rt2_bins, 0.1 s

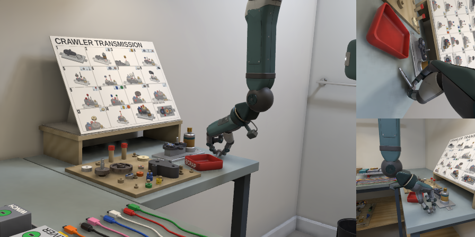R 507 -204 19, 10 -48 -87, 99 16 2, 5, tips 16 32 123, 16 60 125, 7 44 63. Base. Camera 125 1036 336, 39 -91 -17, -92 -40 5

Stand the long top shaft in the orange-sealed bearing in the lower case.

0 129 129 128 120 127 135 255 128 128 128 128 128 128 128 128 128 128 128 128
